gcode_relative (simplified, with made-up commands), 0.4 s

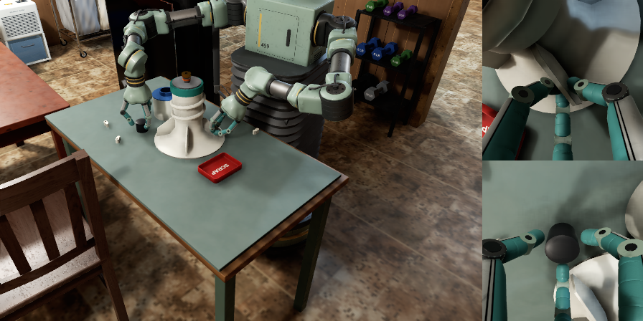R 540 -285 800, 0 0 -100, -70 72 0, 51, tips 0 -33 147, 29 16 146, -29 17 147. L 433 -34 803, 33 -47 -82, -82 -57 0, 0, tips 0 14 145, 5 -2 145, -4 -2 145. Base. Camera 1353 663 1550, -67 -43 -61, -56 83 3

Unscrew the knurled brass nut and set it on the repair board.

T1 G91 G1 X-8.8 Y26.5 Z86.1 A0.1 B0.3 C-18.7 S34.4
T1 M100 (thumb) 0.0 6.8 -1.8
T1 M100 (index) -7.3 -3.7 -2.0
T1 M100 (middle) 7.9 -4.4 -2.8
T2 G91 G1 X0.0 Y0.0 Z0.0 A0.0 B0.0 C0.0 S48.7
